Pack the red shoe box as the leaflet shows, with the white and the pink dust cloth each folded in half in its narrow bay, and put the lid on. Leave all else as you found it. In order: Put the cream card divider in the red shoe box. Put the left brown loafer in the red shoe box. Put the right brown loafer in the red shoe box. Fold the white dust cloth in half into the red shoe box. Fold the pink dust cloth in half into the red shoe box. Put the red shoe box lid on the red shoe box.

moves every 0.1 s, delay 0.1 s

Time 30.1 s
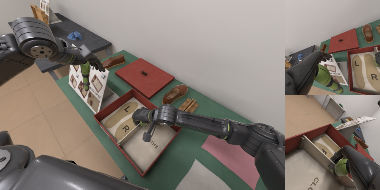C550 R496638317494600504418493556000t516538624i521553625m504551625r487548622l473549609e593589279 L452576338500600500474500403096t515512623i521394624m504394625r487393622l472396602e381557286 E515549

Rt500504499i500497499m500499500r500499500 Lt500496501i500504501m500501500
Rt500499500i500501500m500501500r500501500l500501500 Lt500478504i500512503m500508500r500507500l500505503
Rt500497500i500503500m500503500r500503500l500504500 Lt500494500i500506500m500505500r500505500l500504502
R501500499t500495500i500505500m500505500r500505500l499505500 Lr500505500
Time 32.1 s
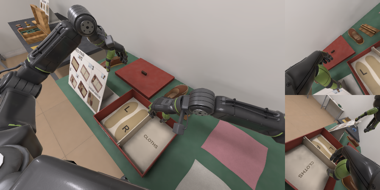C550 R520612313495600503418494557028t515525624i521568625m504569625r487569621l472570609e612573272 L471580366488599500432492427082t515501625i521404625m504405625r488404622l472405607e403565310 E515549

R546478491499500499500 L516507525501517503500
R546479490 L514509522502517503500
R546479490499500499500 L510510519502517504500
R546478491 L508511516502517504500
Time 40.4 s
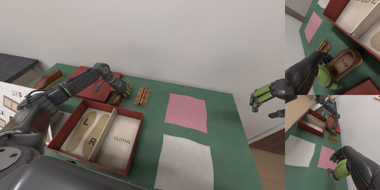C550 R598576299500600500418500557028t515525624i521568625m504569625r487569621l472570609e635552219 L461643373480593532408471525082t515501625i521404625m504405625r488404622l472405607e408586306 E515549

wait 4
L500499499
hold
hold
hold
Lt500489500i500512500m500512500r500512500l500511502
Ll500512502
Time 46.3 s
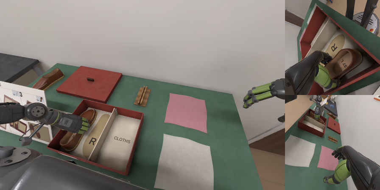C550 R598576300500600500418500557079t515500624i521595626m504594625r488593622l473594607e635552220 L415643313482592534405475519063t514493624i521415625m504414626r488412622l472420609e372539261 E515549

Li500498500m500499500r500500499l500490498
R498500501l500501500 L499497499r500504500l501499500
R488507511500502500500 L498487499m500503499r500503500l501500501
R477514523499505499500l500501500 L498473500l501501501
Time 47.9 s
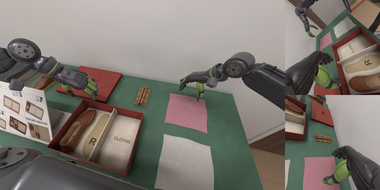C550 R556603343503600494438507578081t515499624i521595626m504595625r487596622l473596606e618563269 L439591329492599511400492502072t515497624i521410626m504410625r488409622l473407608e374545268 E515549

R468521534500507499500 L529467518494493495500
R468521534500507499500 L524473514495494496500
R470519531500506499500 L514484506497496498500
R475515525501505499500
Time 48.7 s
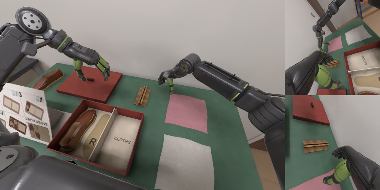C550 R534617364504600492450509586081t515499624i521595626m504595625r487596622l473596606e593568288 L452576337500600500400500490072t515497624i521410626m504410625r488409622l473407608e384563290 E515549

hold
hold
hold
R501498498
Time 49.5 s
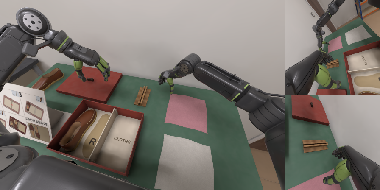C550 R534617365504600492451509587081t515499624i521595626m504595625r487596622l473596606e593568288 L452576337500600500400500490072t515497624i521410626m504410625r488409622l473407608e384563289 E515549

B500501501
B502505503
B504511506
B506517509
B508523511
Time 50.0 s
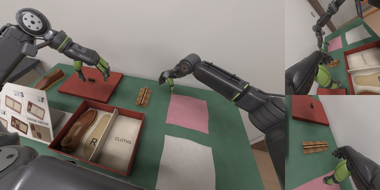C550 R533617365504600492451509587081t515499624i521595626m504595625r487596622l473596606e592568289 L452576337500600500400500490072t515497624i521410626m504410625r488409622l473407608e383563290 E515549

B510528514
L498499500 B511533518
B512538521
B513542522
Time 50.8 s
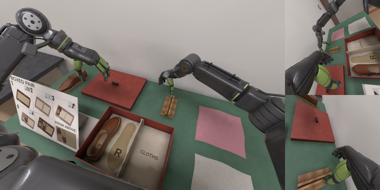C550 R534617365504600492451509587081t515499624i521595626m504595625r487596622l473596606e592568289 L452576337500600500400500490072t515497624i521410626m504410625r488409622l473407608e383563290 E515549

B519558531
B519560532
B519561533
B520562533
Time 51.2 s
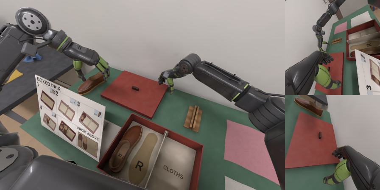C550 R534617365504600492451509586081t515499624i521595626m504595625r487596622l473596606e593568288 L452576337500600500400500490072t515497624i521410626m504410625r488409622l473407608e383563289 E515549

B520562533
B520561532
B519561532
B519559531
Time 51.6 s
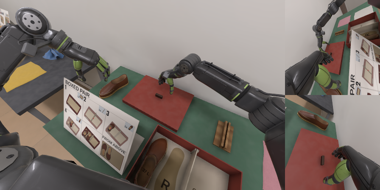C550 R534617364504600492451509586081t515499624i521595626m504595625r487596622l473596606e593568288 L452576337500600500400500490072t515497624i521410626m504410625r488409622l473407608e384563289 E515549

B518556530
B517554529
B516551527
B516547525
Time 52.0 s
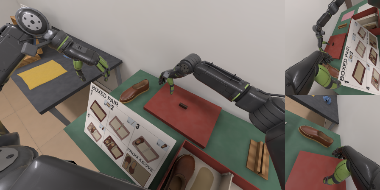C550 R534617364504600492451509586081t515499624i521595626m504595625r487596622l473596606e594568287 L452576337500600500400500490072t515497624i521410626m504410625r488409622l473407608e384563289 E515549

B515543523
B513539520
B511535518
B510529515
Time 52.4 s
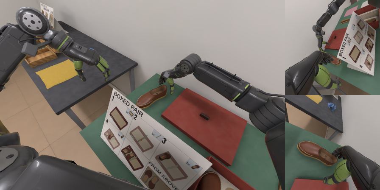C550 R534617364504600492451509586081t515499624i521595626m504595625r487596622l473596606e594568287 L453576337500600500400500490072t515497624i521410626m504410625r488409622l473407608e384563289 E515549

B508523513
B506518510
B504513507
B503507503
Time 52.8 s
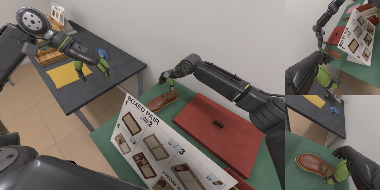C550 R535617364504600492451509586081t515499624i521595626m504595625r487596622l473596606e594568287 L453576337500600500400500490072t515497624i521410626m504410625r488409622l473407608e385563289 E515549

hold
hold
hold
hold
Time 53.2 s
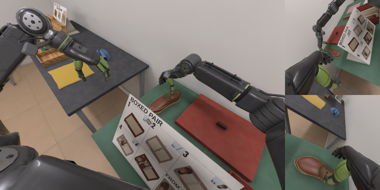C550 R534617364504600492451509587081t515499624i521595626m504595625r487596622l473596606e594568288 L453576337500600500400500490072t515497624i521410626m504410625r488409622l473407608e384563289 E515549

hold
hold
hold
hold
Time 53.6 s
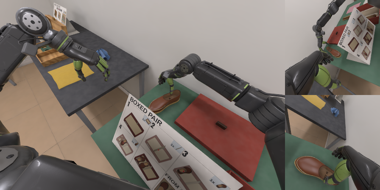C550 R534617365504600492451509587081t515499624i521595626m504595625r487596622l473596606e593568288 L452576337500600500400500490072t515497624i521410626m504410625r488409622l473407608e384563289 E515549

hold
R503511495
R506523492
R507532491
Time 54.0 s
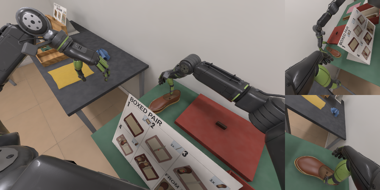C550 R534619364504600492451509587082t515499624i521595626m504595625r487596622l473596606e593569288 L452576337500600500400500490072t515497624i521410626m504410625r488409622l473407608e384563289 E515549

R506534493
R503533495
R502528498
R500523498
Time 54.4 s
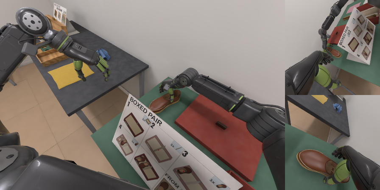C550 R536634362504600492451509587082t515499624i521595626m504595625r487596622l473596606e594577285 L452576337500600500400500490072t515497624i521410626m504410625r488409622l473407608e384563289 E515549

R500519499
R501511499
hold
R501499498
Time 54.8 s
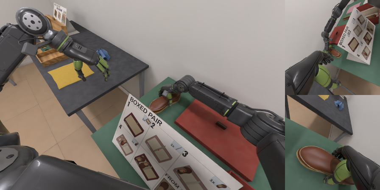C550 R536642362504600492451509586082t515499624i521595626m504595625r487596622l473596606e593581284 L452576337500600500400500490072t515497624i521410626m504410625r488409622l473407608e384563289 E515549

hold
Rt500506500i500495500m500494500r500495500l500495502
Rt500512500i500489500m500488500r500489500l500489503
Rt500512500i500489500m500488500r500489500l500489502
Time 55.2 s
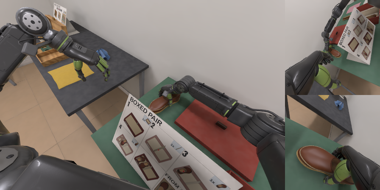C550 R537642362504600492451509587080t515500624i521594626m504594625r487595622l473595607e593581284 L452576337500600500400500490072t515497624i521410626m504410625r488409622l473407608e384563289 E515549

Rt500512500i500489500m500488500r500489500l500489500
Rt500511500i500503500m500501500r500488500
Rt500508500i500497500m500499500r500497500l499500499
Rt501526496i500487499m500494499r500497499
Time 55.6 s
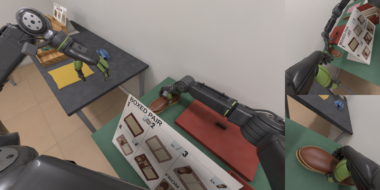C550 R537642361504600492451509587061t515510625i521587626m504585625r487581622l473579609e593581283 L452576337500600500400500490072t515497624i521410626m504410625r488409622l473407608e384563289 E515549

Rt503541489i500476497m500487498r501495499l500503500
R500497499t504545486i499475496m500486497r501493499
R500487499t504546485i499473496m500484497l500498500e502491503
R501475499i499472496m500483497l500497500
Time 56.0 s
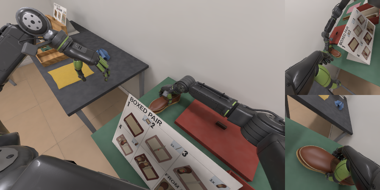C550 R537642361504600492451509586057t515513624i521586625m504584625r487582622l472583609e593581284 L452576337500600500400500490072t515497624i521410626m504410625r488409622l473407608e384563289 E515549

R504462496r500493499
R508456490500498500500
R520463479500495500500
R531477467500493500500
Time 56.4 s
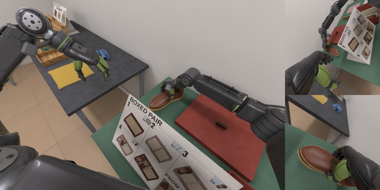C550 R538628360505600493450509586056t517513625i520586625m503584625r487581621l472580609e598574283 L452576337500600500400500490072t515497624i521410626m504410625r488409622l473407608e384563289 E515549

R537487461499493501500
R538490460499492501500t501545484i501471495e537493465
R537491461499492500500e534492463
R537491461499492500500e530492462
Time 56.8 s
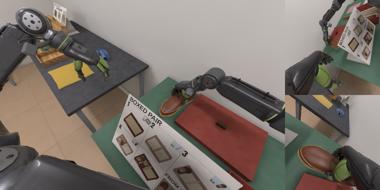C550 R555621343505600494439508579056t517513625i520586625m503584625r487581621l472580609e618570266 L452576337500600500400500490072t515497624i521410626m504410625r488409622l473407608e383563289 E515549

R537491461499492501500e528492459
R537491460500492501500t500545485e525491457
R537492460500492500500
R538491461499492500500
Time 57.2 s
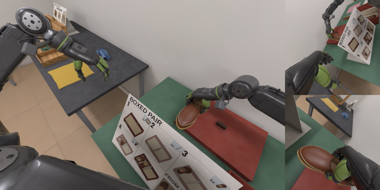C550 R571617327506600495430508571056t516513624i521586625m504583625r487581621l472580609e629566247 L452576337500600500400500490072t515497624i521410626m504410625r488409622l473407608e383563289 E515549

R538492461499492500500
R537491462499492500500
R537491461499492500500
R537491461499492500500
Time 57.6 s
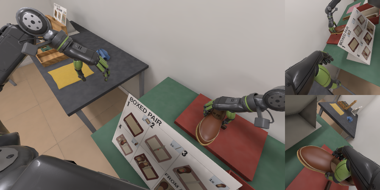C550 R585614312507600495423509564056t516513624i521585625m504584625r487581621l472580609e633563233 L452576337500600500400500490072t515497624i521410626m504410625r488409622l473407608e383563290 E515549

R537492461499492500500
R536492462500492501500
R533492466500493501500
R527492471499494500500
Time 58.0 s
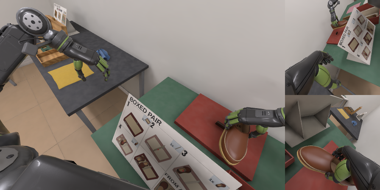C550 R602611296507600496416508554056t516513624i521585625m504584625r487581621l472580609e635556214 L452576338500600500400500490072t515497624i521410626m504410625r488409622l473407608e383563290 E515549

R515495483
R505498494
hold
hold
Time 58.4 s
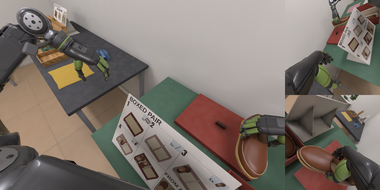C550 R610610289507600496413508549056t516513624i521585625m504584625r487581621l472580609e634553207 L452576338500600500400500490072t515497624i521410626m504410625r488409622l473407608e383563290 E515549

hold
hold
B497501497
B487504490
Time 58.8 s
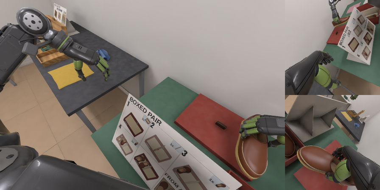C550 R609610288507600496413508549056t516513624i521585625m504584625r487581621l472580609e634553207 L452576338500600500400500490072t515497624i521410626m504410625r488409622l473407608e383563290 E515549

B474508479
Rt500546485i499472496m501483496 B461513468
B452517460
B446519456
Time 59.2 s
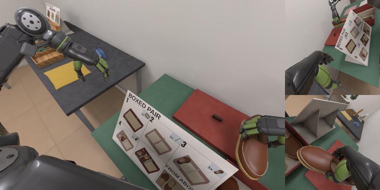C550 R609610287507600495413508549056t515513624i521585625m504584625r487581621l472580609e633552204 L452576336500600500400500490072t515497624i521410626m504410625r488409622l473407608e381562287 E515549

B444519454
B446519455
B450518459
B459514466
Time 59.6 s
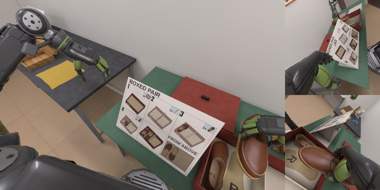C549 R610610289507600496413508549056t514513624i520585626m504584625r487581621l472580609e634553208 L452576338500600500400500490072t515497624i521410626m504410625r488409622l473407608e384563291 E515549

B470510475
B483506485
hold
hold
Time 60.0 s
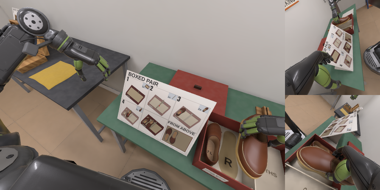C549 R610609289508600496413508549056t514513624i520585626m504584625r487581621l472580609e635553209 L452576338500600501400500490072t515497624i521410626m504410625r488409622l473407608e385563293 E515549

hold
hold
hold
hold
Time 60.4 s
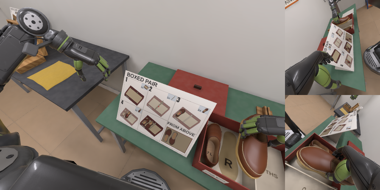C550 R609610288507600495413508549056t514513624i520585626m504584625r487581621l472580609e634553206 L452576338500600500400500490072t515497624i521410626m504410625r488409622l473407608e383563289 E515549

Rt503546485
hold
hold
hold
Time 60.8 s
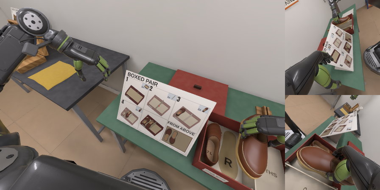C550 R609610289507600496413508549056t514513624i520585626m504584625r487581621l472580609e634553207 L452576338500600500400500490072t515497624i521410626m504410625r488409622l473407608e384563290 E515549

E494500
E474500
E444500
E410500
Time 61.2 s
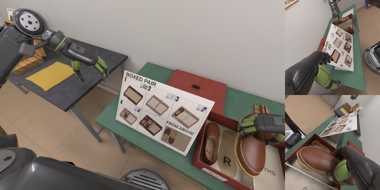C550 R608610292507600496412508546056t514513624i520585626m504584625r487581621l472580609e635553211 L449576336500600500401500487072t515497624i521410626m504410625r488409622l473407608e382563286 E513549

E383500
E365499
E361499
E370499
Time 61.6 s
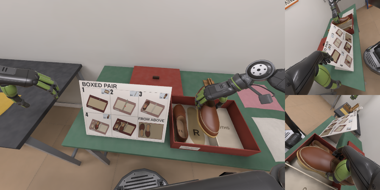C550 R570610332508600500400508503056t514513624i520585626m504584625r487581621l472580609e629553271 L408576302500600500416500445072t515497624i521410626m504410625r488409622l473407608e369563228 E487549

E391500
E422500
hold
hold
